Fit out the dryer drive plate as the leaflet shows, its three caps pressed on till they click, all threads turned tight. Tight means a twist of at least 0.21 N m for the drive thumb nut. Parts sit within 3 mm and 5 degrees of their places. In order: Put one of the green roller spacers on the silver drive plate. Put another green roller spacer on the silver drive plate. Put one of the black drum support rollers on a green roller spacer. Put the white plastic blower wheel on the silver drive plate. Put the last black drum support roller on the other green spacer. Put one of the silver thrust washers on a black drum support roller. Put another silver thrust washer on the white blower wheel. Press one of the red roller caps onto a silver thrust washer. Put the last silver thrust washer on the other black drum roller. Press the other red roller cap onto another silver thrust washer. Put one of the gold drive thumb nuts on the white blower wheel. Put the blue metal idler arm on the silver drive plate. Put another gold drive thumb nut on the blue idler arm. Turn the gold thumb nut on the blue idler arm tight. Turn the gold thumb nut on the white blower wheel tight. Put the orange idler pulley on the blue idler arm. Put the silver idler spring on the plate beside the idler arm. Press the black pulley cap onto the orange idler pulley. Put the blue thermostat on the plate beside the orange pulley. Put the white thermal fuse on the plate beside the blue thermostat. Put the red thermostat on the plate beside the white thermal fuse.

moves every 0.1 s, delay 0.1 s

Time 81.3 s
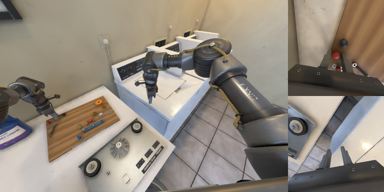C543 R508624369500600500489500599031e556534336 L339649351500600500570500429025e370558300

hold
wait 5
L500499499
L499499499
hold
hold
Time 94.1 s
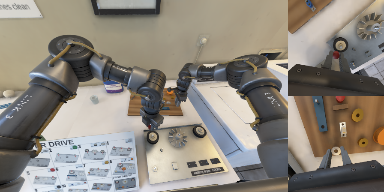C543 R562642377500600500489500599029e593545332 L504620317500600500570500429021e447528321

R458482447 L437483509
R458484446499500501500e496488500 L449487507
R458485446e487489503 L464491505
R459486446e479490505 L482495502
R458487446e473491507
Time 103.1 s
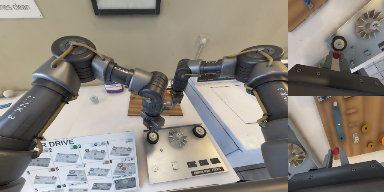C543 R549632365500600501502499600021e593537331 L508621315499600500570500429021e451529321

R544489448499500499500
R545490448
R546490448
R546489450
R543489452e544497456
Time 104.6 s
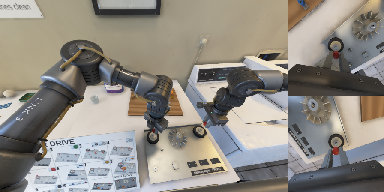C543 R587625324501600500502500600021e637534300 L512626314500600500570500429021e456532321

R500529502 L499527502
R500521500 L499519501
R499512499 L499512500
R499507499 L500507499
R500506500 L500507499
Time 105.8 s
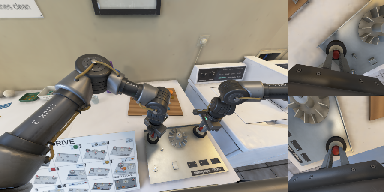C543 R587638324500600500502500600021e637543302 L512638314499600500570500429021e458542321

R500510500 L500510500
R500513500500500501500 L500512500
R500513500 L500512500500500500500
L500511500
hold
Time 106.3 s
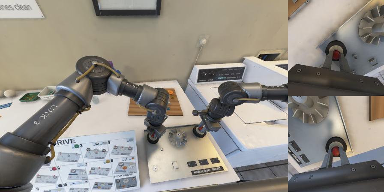C543 R587639324500600501502499600021e637544303 L513639315501600501570500429021e458543323

hold
hold
R500504500 L500504500
R501499500 L500499500
R501498500 L500498500
hold
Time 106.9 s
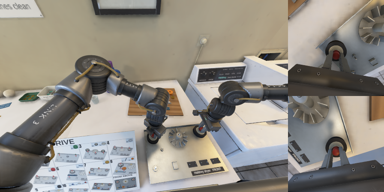C543 R586639323499600500502500600021e637543302 L512639314501600500570500429021e458542321

hold
R500499499 L500499499
hold
hold
hold
hold
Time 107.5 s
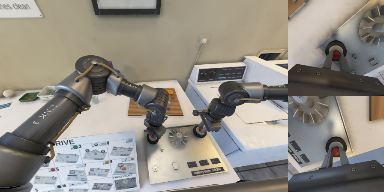C543 R586639323500600500502500600021e637544302 L512639314501600501570500429021e458543321

hold
hold
hold
R500499499500500500510 L500500499500500500510
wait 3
R500498500 L499496500
R499487502 L498483502500497500500
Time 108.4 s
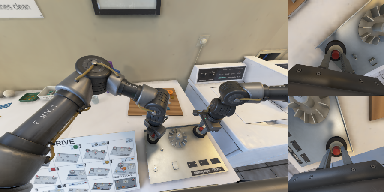C543 R586639323500600500502500600031e637544302 L512639314501600501570500429031e458543322

R496476507500501500515 L495468505500491500500
R486473524 L482460512500475500500e477470500
R475479541500502500500 L466462519500460500500e464466500
R466489555500503499500 L452471528500451500500e451475502
R462497560500503499500 L445482534499449500500e448479500
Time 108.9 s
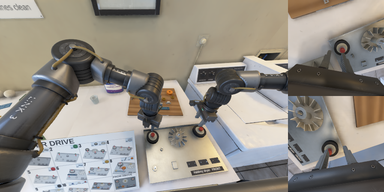C543 R580629335499600500504500600046e631538307 L503623320500600501592500461031e449532322

R463504560500503500500 L442490535499449500500e445487499
R465507559500503500500 L443494535500449500500e447492497
R466510558501503500500 L444497533500449500500
R465512558501503500500 L443499534500449500500
R465514558501503500500 L442501534500449500500e457502493
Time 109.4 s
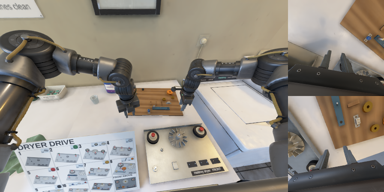C543 R562631364500600500509500600046e607537326 L475619336500600501588499547031e422526321

R465515559501503500500 L441502535500449500500e463498491
R466515558501503500500 L442503535500449500500e465502491
R470515552501503500500e421520514 L443503534500450500500
R477513541501502499500e430522509 L443505534500450501500
R484508530e444521503 L443505534500449501500
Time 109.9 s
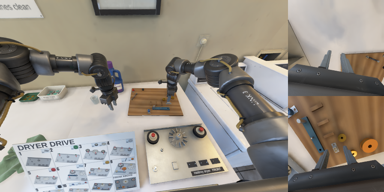C543 R547638389500600499514501599046e573547337 L449620352501600500528500596031e403529317

R492505515 L444506533500450500500
R498500507 L448503532500453500500e490506497
L458504525500462500500e497504500
L471502518501473501500
L485501509501486501500
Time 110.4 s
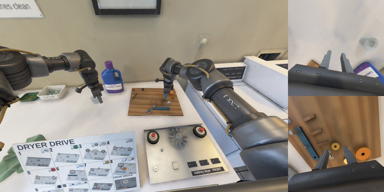C543 R542640397500600500515500599046e558552338 L421622368501600500446501584031e396533315

hold
L500500500
hold
hold
hold
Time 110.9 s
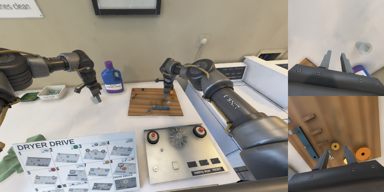C543 R542640397500600500515500599046e558552338 L419623370500600500439499580031e396535315

R499508500
R497516499
R497518498
R499514499500500501500
R500511500
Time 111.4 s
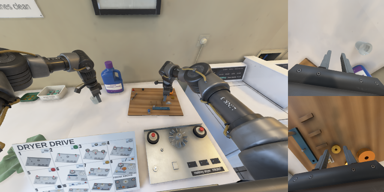C543 R541645396500600500515500599046e556556337 L419623370500600500440499580031e396535315

R500509500
R500506500
hold
hold
R500500500500500500477
hold
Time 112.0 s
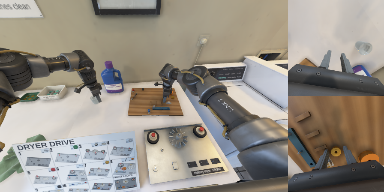C543 R541649396499600500515500599046e556559337 L419623370500600500440499580031e396535315

hold
hold
hold
hold
R500499500500500500492
hold
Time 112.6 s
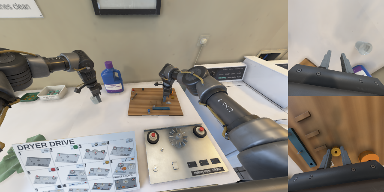C543 R541649396499600500515500599028e555559337 L419623370500600500440499580031e396535315

R500499500500500500504
hold
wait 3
R500489499500496500500
R499478497500489500500
R496472492500475500500
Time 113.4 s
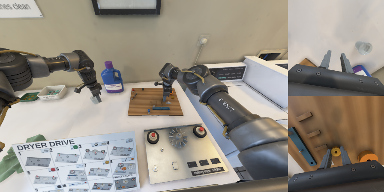C543 R541646396499600500512500599028e556558337 L419623370500600500440500580031e396535315

R492476485500461500500e519474499
R489481480500454500500e520478499
R488485477500451500500e517476498
R487488476499452500500e512477498
R487490474499452500500e512480497
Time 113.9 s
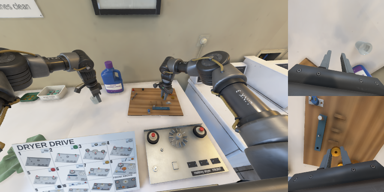C543 R537636388500600500445500584028e565545337 L419623370500600500440499580031e396534315

R485490475500452500500e510483497
R486492474500451500500e505482497
R487492474499452500500e505485497
R487493474499452500500e505487497
R486493474500452500500
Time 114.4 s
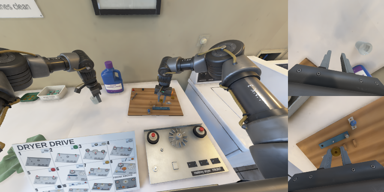C543 R530632375500600499401501516028e569535336 L419623370500600500440499580031e396534315

R485493475500452500500
R486494474499452500500
R486494474499451500500e498488497
R486494474500452500500e498492498
R486494474500452501500e496489497
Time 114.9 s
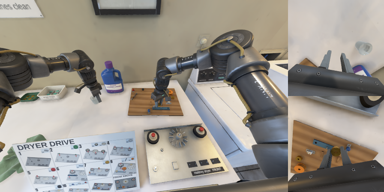C543 R523629362501600500422500437028e569528335 L419623370500600500440499580031e396535315

R486494474499452501500
R486493474499452500500
R486493474500452500500
R486493474500451500500
R486493474500451500500 L500500500
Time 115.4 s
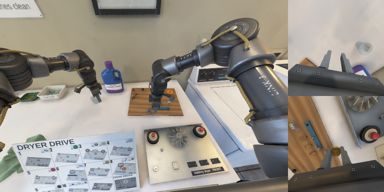C543 R516626350501600500494500400028e565522333 L419623370500600500440499580031e396534315

R487492475500454500500
R489493479500461500500e488485494
R492495484499470500500e490488495
R495497491499483500500
hold
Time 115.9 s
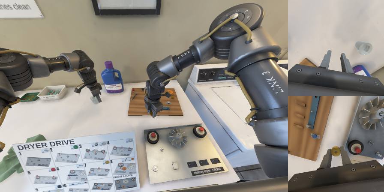C543 R511623339501600500558500418028e559515330 L419623370500600500440499580031e396535316

hold
R501500500
hold
B499500497
B498500489
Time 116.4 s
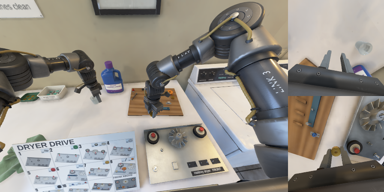C543 R511623339501600500559500419028e559514329 L419623370500600500440499580031e396535315

B496500476
L502499500 B494500462
R503500500 B492500450
L504499500 B491501440
B489501432
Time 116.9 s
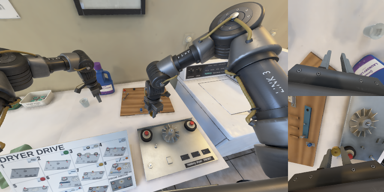C543 R511623339501600500559499419028e556514331 L419623370500600500440500580031e394535313

R501499499 B488501427
B488501424
L500499499 B488501421
L501499500 B487501423
B488501426
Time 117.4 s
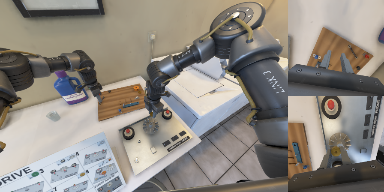C543 R511623339501600500559500419028e559514329 L419623370500600500440500580031e396535316

B489501431
B490501440
R499500500 B491501449
L498500499 B494500460
B496500472
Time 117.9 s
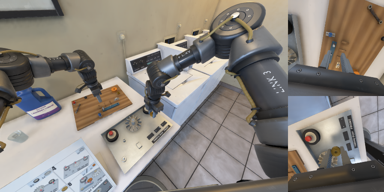C543 R511623339500600500559500419028e557514331 L419623370500600500440499580031e395535315

R498500500 L498500500 B498500485
L497501500
hold
hold
hold
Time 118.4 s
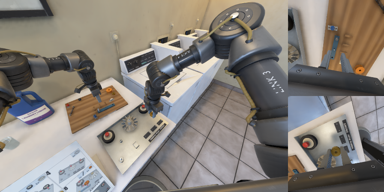C543 R511623339501600500559499419028e559514329 L419623370500600500440499580031e396535315

hold
L503510501
L506521503
L509534505
L511538507
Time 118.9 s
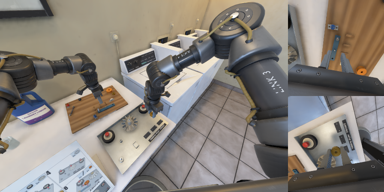C543 R511623339501600500559500419028e559514330 L420628371500600500440500580031e397537317

L510535505
L508525504
L504513502500500500500
hold
hold
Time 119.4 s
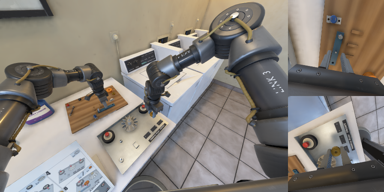C543 R511623339501600500559500419028e559514329 L424641373500600500440500580031e403548320

hold
hold
L500505500
L500510499500501500500
L500514499
L499513500
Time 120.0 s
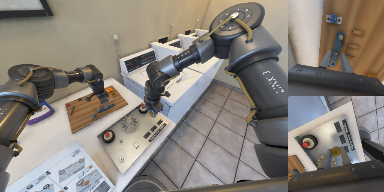C543 R511623339501600500559500419028e559514330 L424644373500600500440500580031e403549320

L499513500
L500512499
L501508499
L500503500
hold
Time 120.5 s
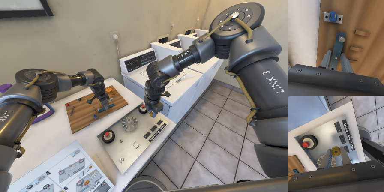C543 R511623339501600500559500419028e559514329 L424649372500600500440500580031e404553320

L500499500500500500484
hold
hold
hold
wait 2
R511499502e514504502 L501486498500505500500
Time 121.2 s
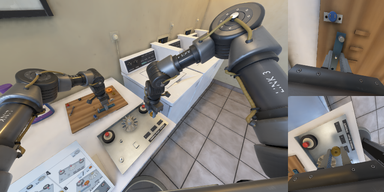C543 R511623339501600500559500419028e559514329 L424649373500600500440500580024e404553320

R521499505e526508504 L503472495500512500500
R526499506 L511462485500526500500e489463494
R523499505 L520462473500539500500e487459491
R514500502 L525467462500547500500e488462490
R505499501 L527473457499550500500e491467490
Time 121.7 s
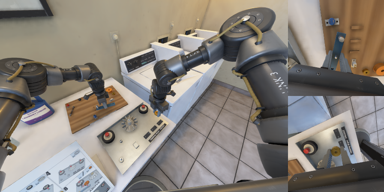C543 R519623341500600500559499419028e568516330 L427637367500600500469499595024e400541318

L530481454499551500500e496472492
L531484454499550500500e500476494
L533487453499550500500e504479496
L533488452500550500500e510481498
R500500499 L533491452500550500500e514483500
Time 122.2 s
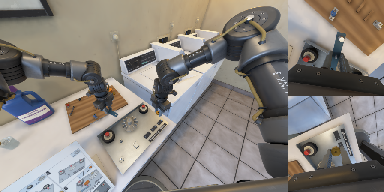C543 R521623341501600500559499419028e569516330 L441627348500600500544500590024e398527314

L533492452499550499500e518484501
L533494452499550500500
L533494452499549500500
L534496452500550500500
L533497452500549499500e536491505
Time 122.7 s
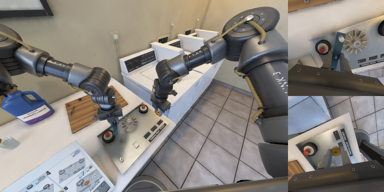C543 R521623341501600500559499419028e569516330 L459623322500600500599500517024e408520315

L532499452500549500500
L531499454499547500500
R500500500500500501500 L527501461499539500500
L520502471499529500500
L511502484500517500500
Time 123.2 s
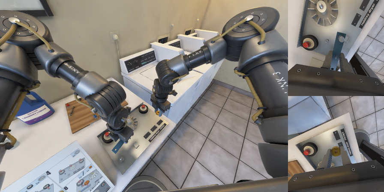C543 R521623341500600500559500419028e569516330 L474623300500600500580500441024e428517318

hold
hold
hold
hold
hold
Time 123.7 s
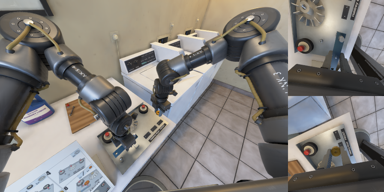C543 R521623341500600500559500419028e570516330 L477623296500600500571500429024e433518319

R501499499
hold
R500499500
hold
hold
hold
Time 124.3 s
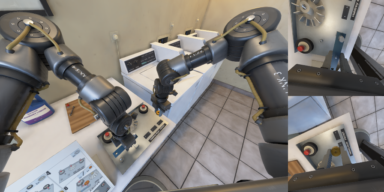C543 R521623341500600500559500419028e570516330 L477623296500600500571500429024e433518319

L501513499
L502527499
L502538500e510536512
L503539501e509536511
L502531500500500499500e508529506
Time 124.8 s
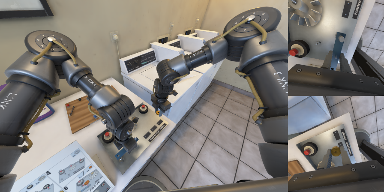C543 R521623341500600500559500419028e570516330 L478632296500600500571500429024e436527322

L501519499
L500510499
L500507499500500500500
L500510500
L500514500
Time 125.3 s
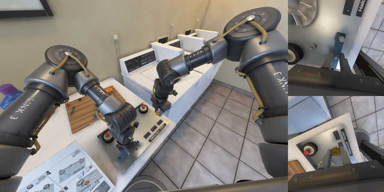C543 R521623341500600500559500419028e570516330 L478643296501600500571500429024e438536324

L500514500
L500511499
hold
L500502499
hold
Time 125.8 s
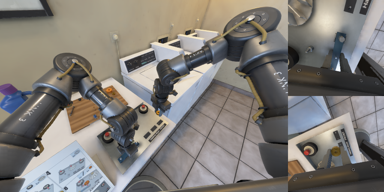C543 R521623341500600500559500419028e570516330 L478648295500600500571500429024e438542325

hold
L500500500500500500510
hold
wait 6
L500493500
L500481500
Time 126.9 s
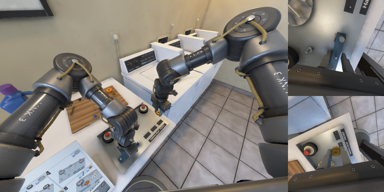C543 R521623341500600500559500419028e570516330 L478648295500600500571500429034e438542325

L494469506500497500512
L483464517500492500500
L470466530500487500500
L461474539500484500500e442472487
L456482544500483500500e441480485
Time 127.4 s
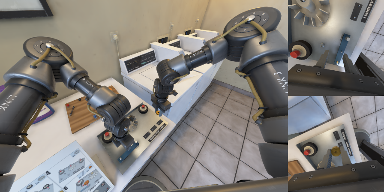C543 R521623342500600500559500419028e570516330 L472635302500600500577500436046e426529322

L455486545500484500500
L455488546500484500500
L455490546500484501500
L454491546500483501500
L454492546500483500500
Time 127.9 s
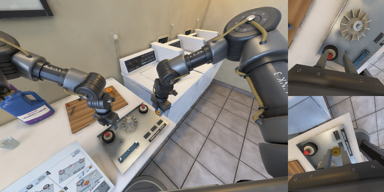C543 R521623341500600500559500419028e570516330 L452628321501600500591499458046e400523314

L454493547500484500500
L455495546500484501500e480509493
L456496546501484501500
L455497546501483501500
L454497547501484501500e497513502
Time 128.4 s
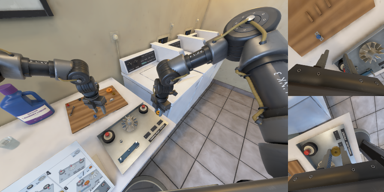C543 R521623341500600500559500419028e570516330 L427624346501600499599499488046e388526309

L454498547500483500500e502517506
L455500545500484500500
L457500544501484501500
L463501539501487501500
L473502530501490501500
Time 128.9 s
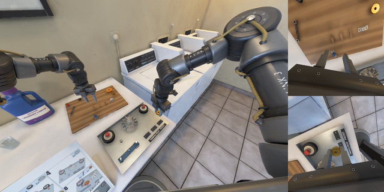C543 R521623341500600500559500419028e570516330 L405623369501600499599499516046e390533312

L484501518500494501500
L493501509
hold
hold
hold
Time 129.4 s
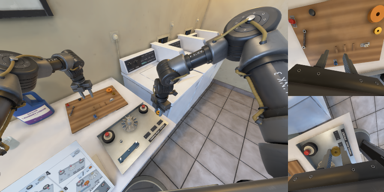C543 R521623341500600500559500419028e570516330 L396624377500600499597500526046e398538317

hold
hold
L501500500
hold
L501500499
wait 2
